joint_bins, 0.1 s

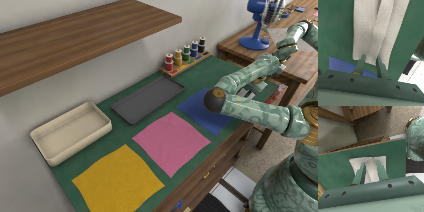R joints 124 31 -86 132 -130 115 -28, 463 -92 824, 25 0 -97, -97 -1 -25, 31. L joints 115 32 -79 133 127 -125 53, 467 95 820, 27 -1 -96, -96 1 -27, 30. Torso joints 91. Base. Camera 180 906 1480, 53 -49 -69, -68 -73 0

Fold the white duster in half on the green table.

127 128 129 124 134 129 124 71 128 128 128 123 134 129 124 71 128 128 128 128
